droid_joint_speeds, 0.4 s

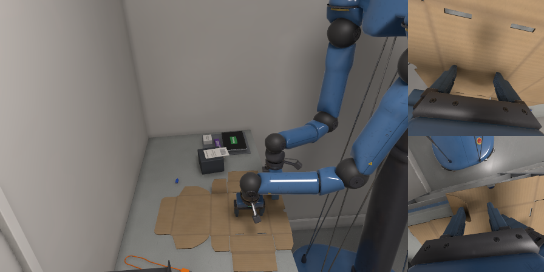R joints -33 1 101 2 -100 39, 382 -10 57, 0 5 -100, 11 99 5, 50. L joints -11 14 75 22 -87 -87, 496 47 19, -5 -38 -92, 99 -12 0, 84. Torso joints 810. Base. Camera 680 950 885, -3 -87 -49, -99 8 -8

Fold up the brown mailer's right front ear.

[-0.08, 0.06, -0.30, -0.01, 0.24, 0.06, 0.46, 0.00, 0.00, 0.00, 0.00, 0.00, 0.00, 0.11, 0.001, 0.000, 0.000, 0.000]
